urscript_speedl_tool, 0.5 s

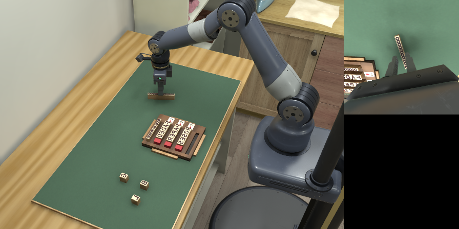R -38 1016 1185, 0 100 0, 4 0 100, 23. Base. Camera 1079, 0 70 72, 100 -1 0

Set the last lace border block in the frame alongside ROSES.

speedl(in_tool([0.000, 0.005, 0.034, 0.00, 0.00, 0.02]), a=5)
rq_move(202)
set_base([0.000, 0.000, 0.000])
